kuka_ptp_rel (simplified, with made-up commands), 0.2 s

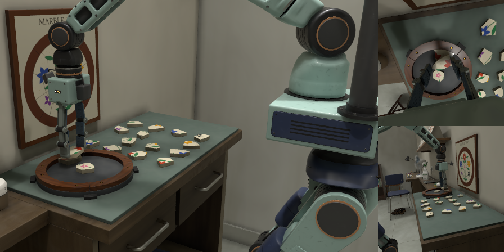R joints -28 57 -11 76 11 49 9, 588 224 78, 0 -1 -100, 10 -99 1, 59. Torso joints 368. Base. Camera -116 1009 468, 41 -86 -31, -90 -44 4

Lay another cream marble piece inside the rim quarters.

PTP_REL {A1 -2.11, A2 3.75, A3 -1.12, A4 -6.92, A5 1.16, A6 3.45, A7 7.28}
GRIP(53.1)
